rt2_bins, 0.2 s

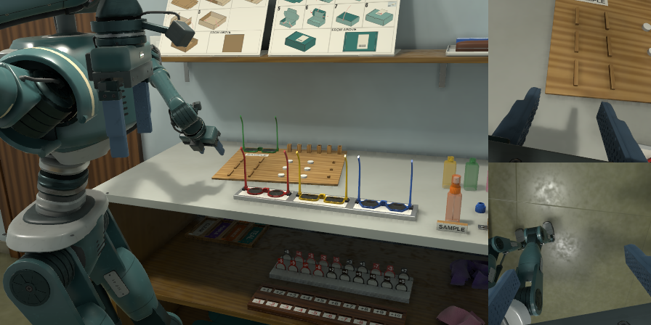R 252 -386 1199, 0 0 -100, -2 -100 0, 110. L 249 465 921, 25 67 -70, 94 -35 0, 60. Base. Camera 440 -1027 1365, -6 95 -31, 100 4 -5

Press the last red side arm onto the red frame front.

1 128 128 128 128 128 128 0 128 128 128 128 128 128 116 128 128 128
